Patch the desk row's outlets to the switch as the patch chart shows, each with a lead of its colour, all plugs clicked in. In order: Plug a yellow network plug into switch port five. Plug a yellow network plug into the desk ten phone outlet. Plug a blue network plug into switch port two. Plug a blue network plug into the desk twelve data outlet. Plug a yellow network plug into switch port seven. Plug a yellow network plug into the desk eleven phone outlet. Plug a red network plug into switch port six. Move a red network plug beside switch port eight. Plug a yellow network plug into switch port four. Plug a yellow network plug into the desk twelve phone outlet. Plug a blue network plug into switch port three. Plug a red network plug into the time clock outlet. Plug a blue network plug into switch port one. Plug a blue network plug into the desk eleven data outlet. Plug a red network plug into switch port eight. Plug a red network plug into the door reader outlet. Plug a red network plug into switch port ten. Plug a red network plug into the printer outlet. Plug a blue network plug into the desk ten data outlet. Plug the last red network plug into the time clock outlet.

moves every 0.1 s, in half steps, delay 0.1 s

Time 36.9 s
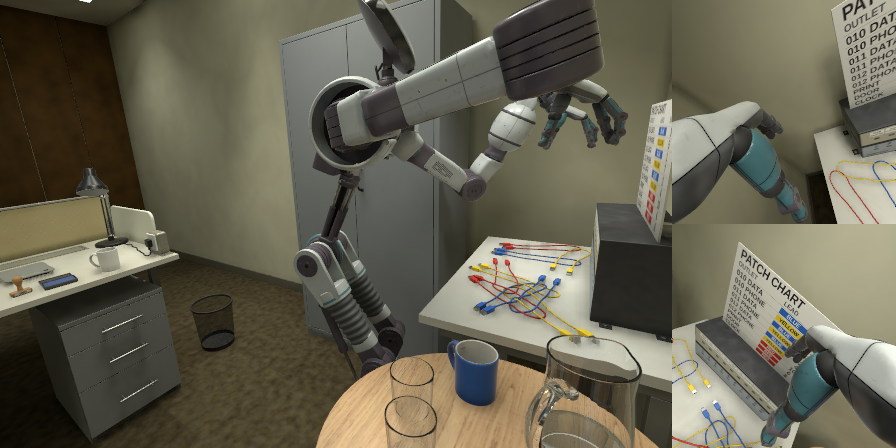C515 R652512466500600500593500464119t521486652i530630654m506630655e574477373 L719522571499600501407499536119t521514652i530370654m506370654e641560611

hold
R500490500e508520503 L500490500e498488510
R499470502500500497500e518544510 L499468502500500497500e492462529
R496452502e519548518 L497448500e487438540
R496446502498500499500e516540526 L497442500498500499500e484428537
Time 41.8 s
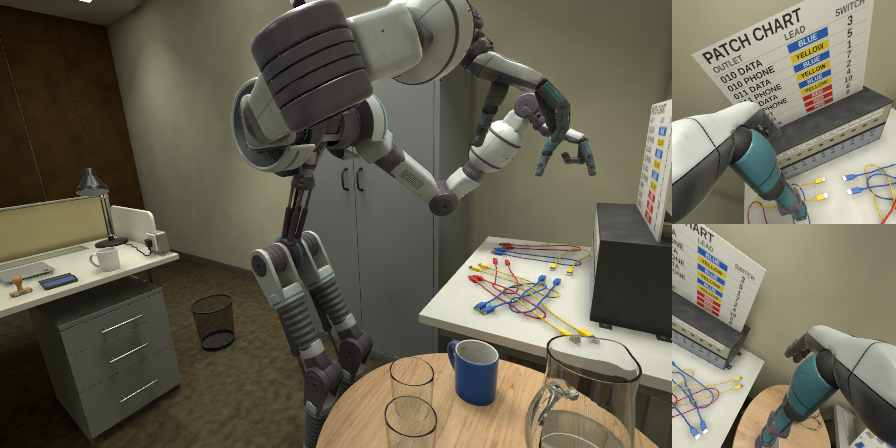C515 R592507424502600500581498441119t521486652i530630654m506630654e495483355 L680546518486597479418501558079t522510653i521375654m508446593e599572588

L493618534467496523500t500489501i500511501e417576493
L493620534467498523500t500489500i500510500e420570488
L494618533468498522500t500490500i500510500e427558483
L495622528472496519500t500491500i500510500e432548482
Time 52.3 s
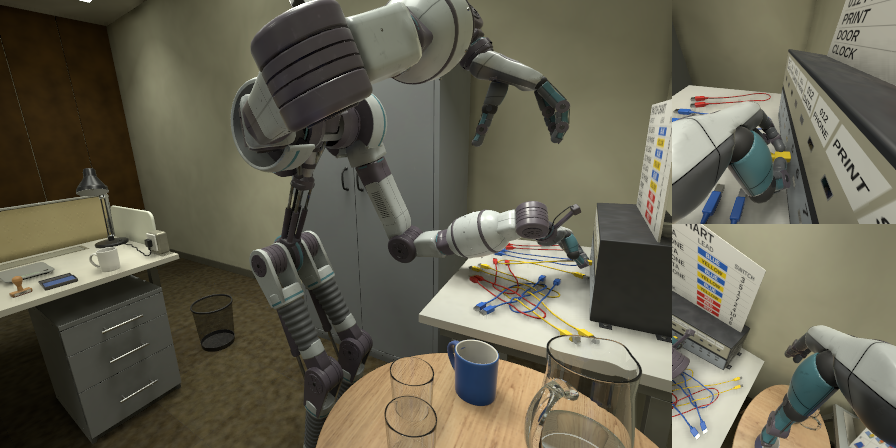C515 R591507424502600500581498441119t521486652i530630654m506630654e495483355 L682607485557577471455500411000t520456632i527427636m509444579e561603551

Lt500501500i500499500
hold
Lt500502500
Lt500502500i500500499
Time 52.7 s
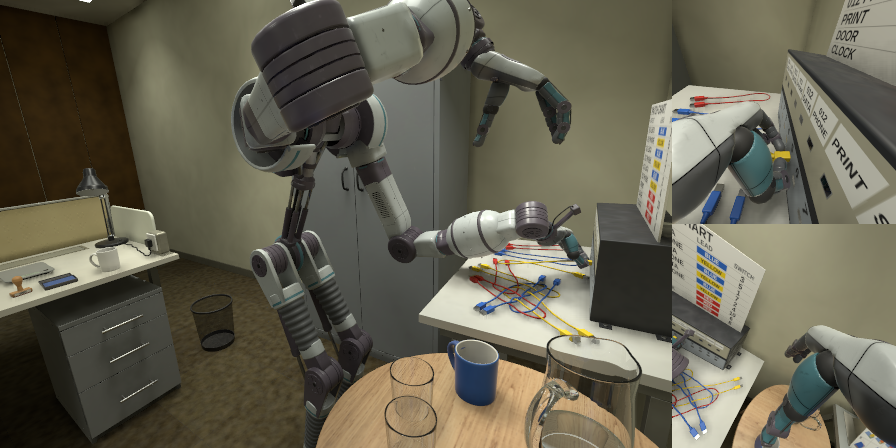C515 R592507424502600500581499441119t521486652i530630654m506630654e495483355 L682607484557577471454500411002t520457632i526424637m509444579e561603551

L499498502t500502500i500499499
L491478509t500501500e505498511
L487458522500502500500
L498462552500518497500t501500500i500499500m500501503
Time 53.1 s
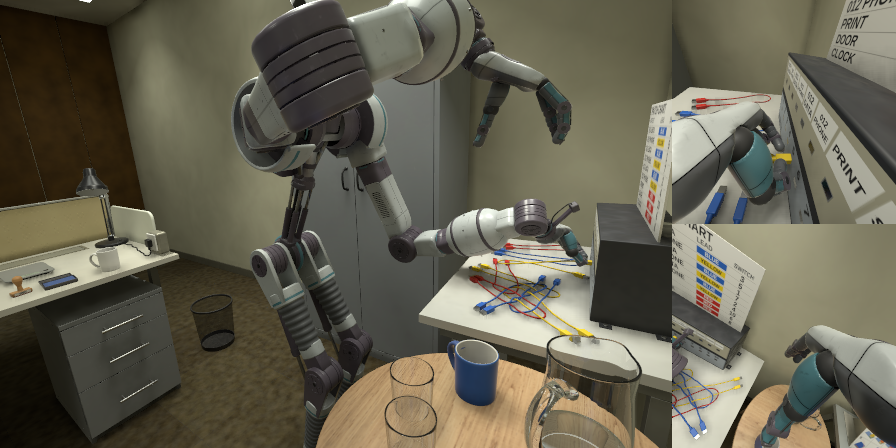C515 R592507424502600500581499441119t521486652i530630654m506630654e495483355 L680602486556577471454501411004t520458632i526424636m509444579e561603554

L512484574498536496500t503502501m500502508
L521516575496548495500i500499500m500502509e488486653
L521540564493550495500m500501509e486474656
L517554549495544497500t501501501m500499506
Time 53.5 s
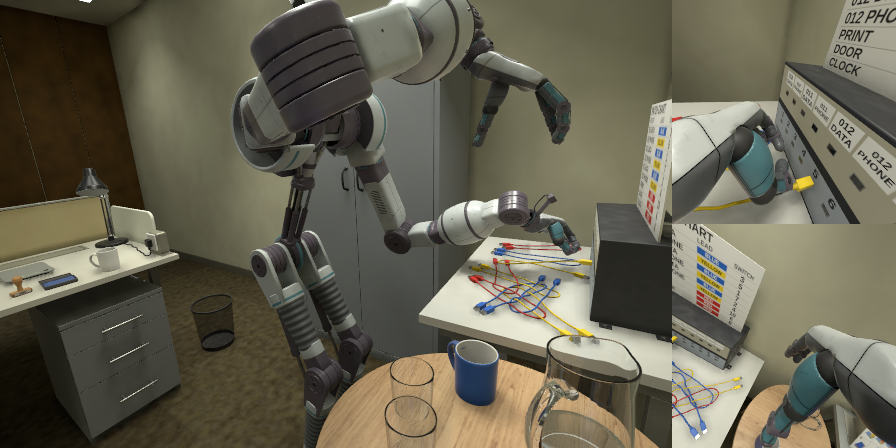C515 R592507424502600500581499441119t521486652i530630654m506630654e495483355 L683604500547575453429501430005t523460633i526422636m509447588e559600582

L512556535495536497500m500499504
L505552521497522498500t501501500
L501542508
L496528492e492504501
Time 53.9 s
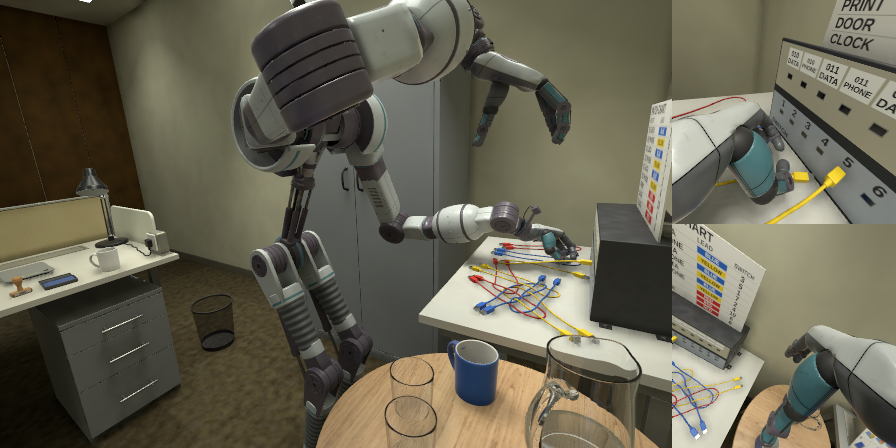C515 R592507424502600500581499441119t521486652i530630654m506630654e495483355 L684615505539574445418501443007t524461633i526422636m509446592e556597595

L490516479e495506489
L488508472
L488506472
L491506481
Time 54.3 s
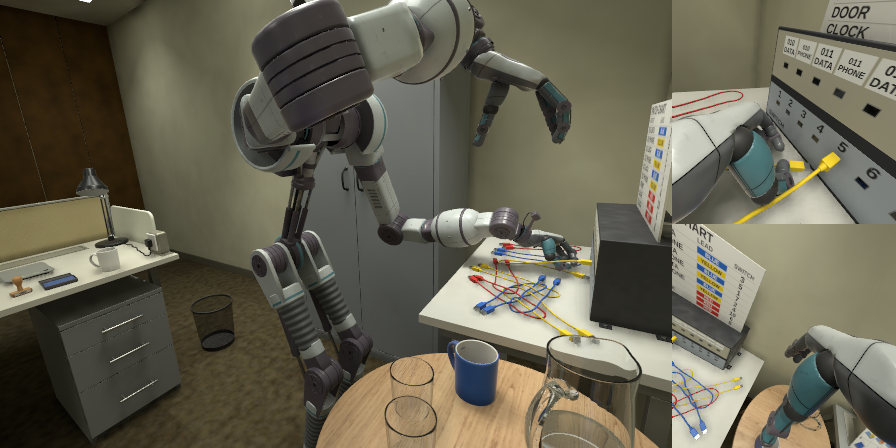C515 R592507424502600500581499441119t521486652i530630654m506630654e495483355 L682618499539574444418500443007t524461633i526422636m509446592e555598592

hold
hold
hold
L509504494497508500500
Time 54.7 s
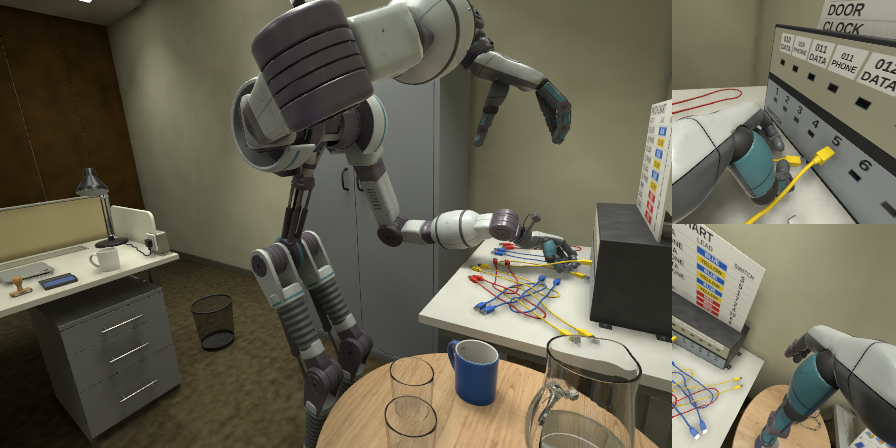C515 R592507424502600500581499441119t521486652i530630654m506630654e495483355 L682618499539573444418500443007t524461633i526422636m509446592e555599591

L518508485497514500500
L516512484
L509516487500504500500
L504514491
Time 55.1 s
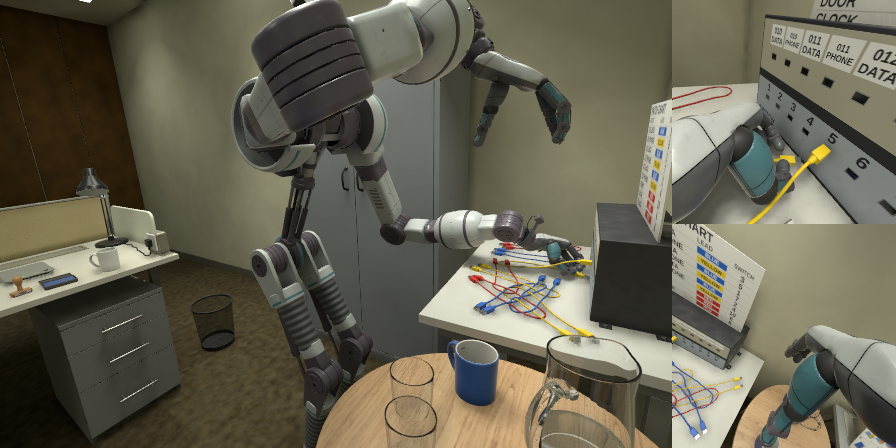C515 R592507424502600500581499441119t521486652i530630654m506630654e495483355 L684621495535573441414500449007t524461633i526422636m509446592e558598591

L501508496
hold
L500502500m500500501
Lt500498500i500502500
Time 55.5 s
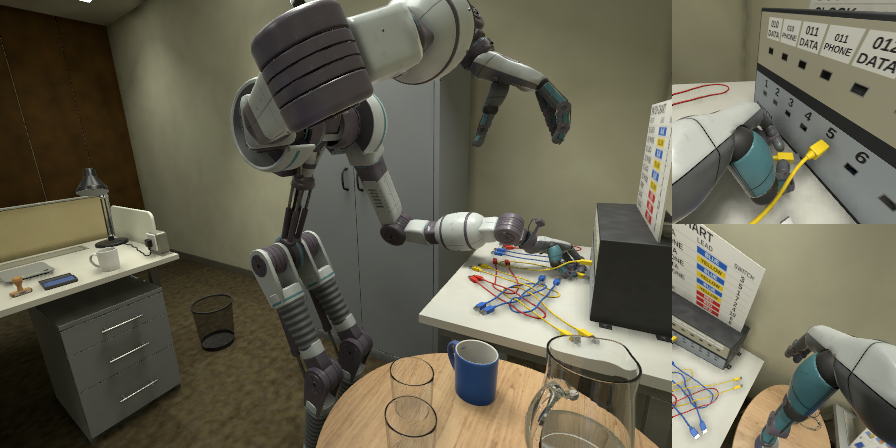C515 R591507424502600500581499441119t521486652i530630654m506630654e495483355 L684622495535573441414500449007t524461633i526422636m509446592e558598591

Lt500495500i500505500
Li500505500
Lt500501500i501505500
Lt500501499i500501499
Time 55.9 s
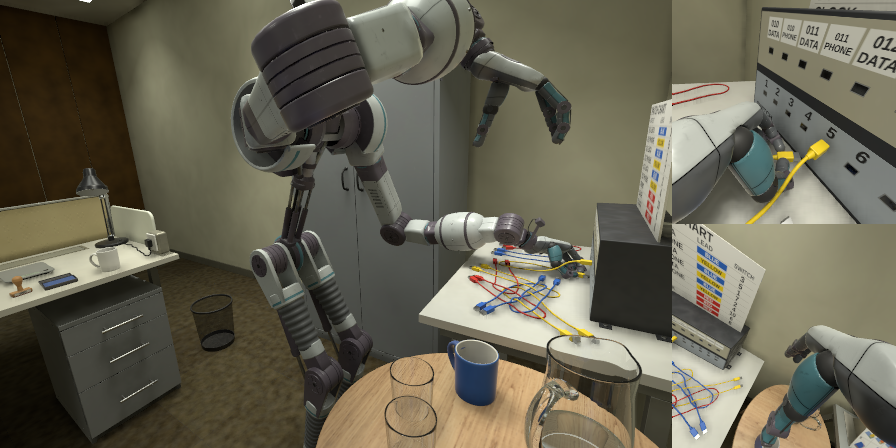C515 R591507424502600500581499441119t521486652i530630654m506630654e495483355 L684622495535573441414500449002t524459634i527427636m509446593e558598591

Lt501493497i502508496m500500498
Lt502484493i503514492m500501496
Lt503480490i504518489
Lm500500496
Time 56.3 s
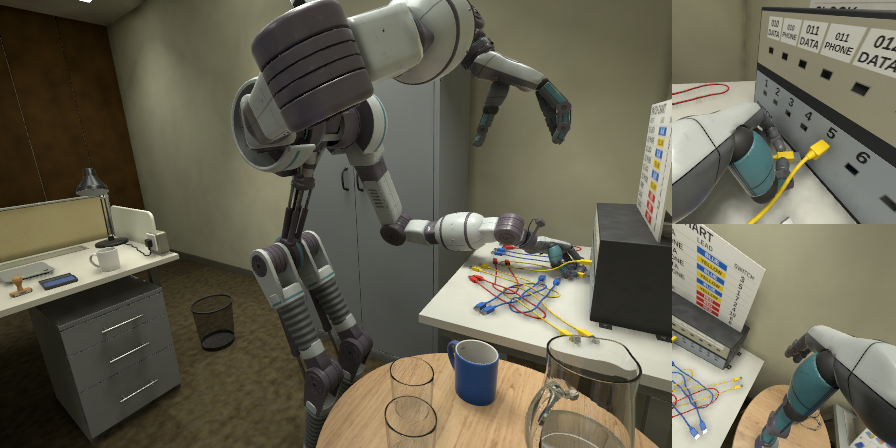C515 R592507424502600500581499441119t521486652i530630654m506630654e495483355 L685622495535573441414500449000t524458633i527428635m509446590e558598591

Lm500500496
Lt503480490m500500496
Li504518489m500500496
hold
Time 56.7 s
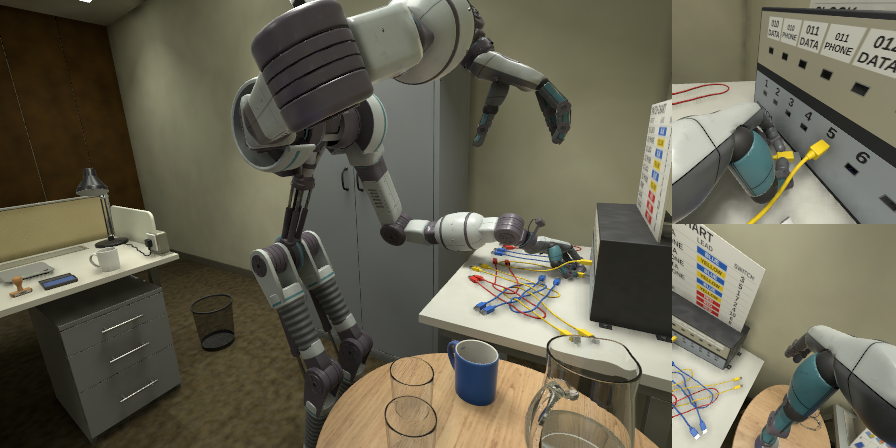C515 R592507424502600500581499441119t521486652i530630654m506630654e495483355 L685622495535573441414500449000t524458633i527428635m509446585e558598591

L499496502i504519489m500500496
L495472507e506494512
L495442511500498500500m500499497e513488519
L494408515500496500500e520486514
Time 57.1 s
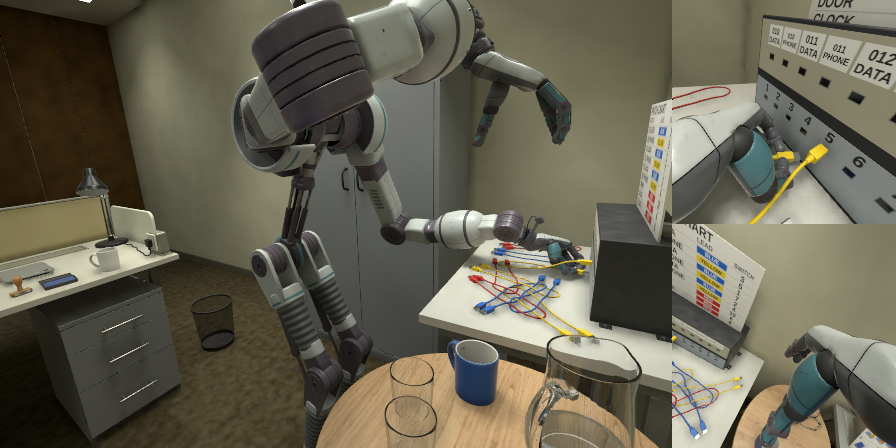C515 R592507424502600500581499441119t521486652i530630654m506630654e495483355 L684615496535573441414500449000t524458633i527428636m509446581e559597593

L494388515502490501500e524490500
L493386520502474501500t503480490m500499498e525502468
L497396529503458502500e522512440
L502416546502450504500e523512433
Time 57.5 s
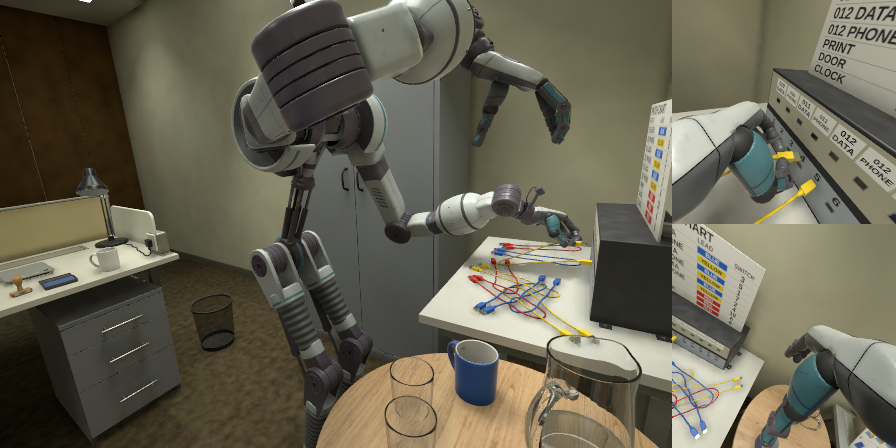C515 R591507424501600500581499441119t521486652i530630654m506630654e495483355 L683592502545573449425500434001t524457633i527428636m509444578e564597588

L509438560502448504500e524506441
L526472560503458502500e524502456
L544500545503470502500e525496468
L546514518502482501500e527494472
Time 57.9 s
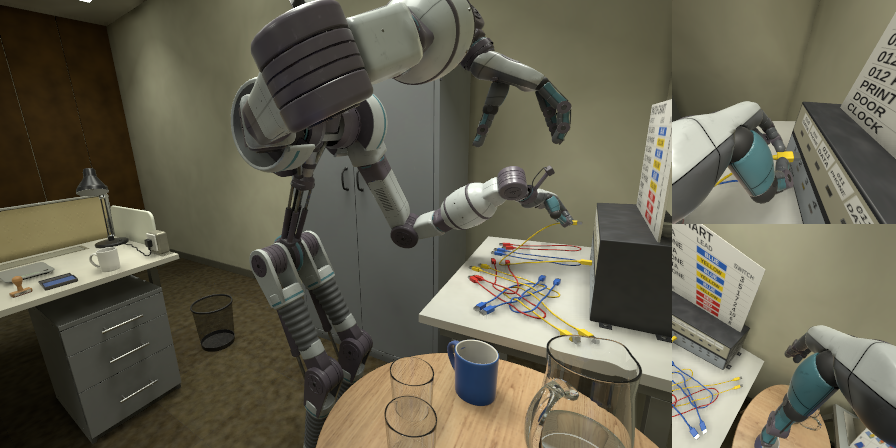C515 R591507424502600500581499441119t521486652i530630654m506630654e495483355 L689584514557575465448499414001t524457633i527428636m509444578e568597578

L539510493
L521508488
L507500493
hold
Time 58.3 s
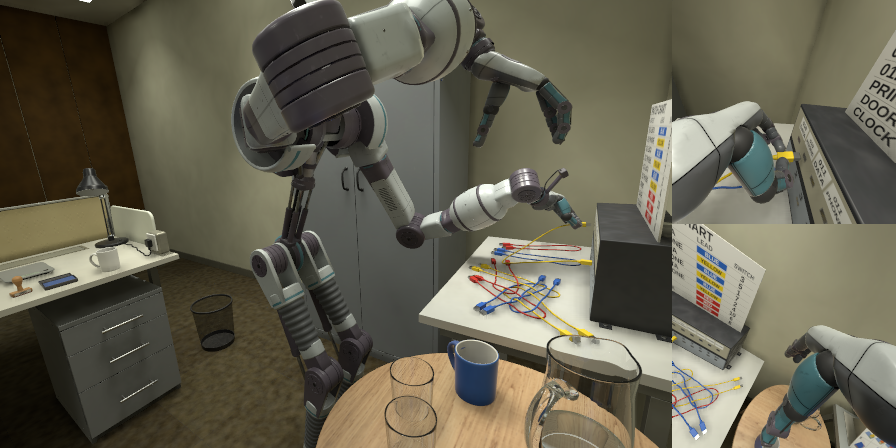C515 R592507424502600500581499441119t521486652i530630654m506630654e495483355 L694586513558575467451500413001t524457633i527428636m509444578e572597574

hold
L500500500502500501500
L503500495505498506500
L509500491508494510500
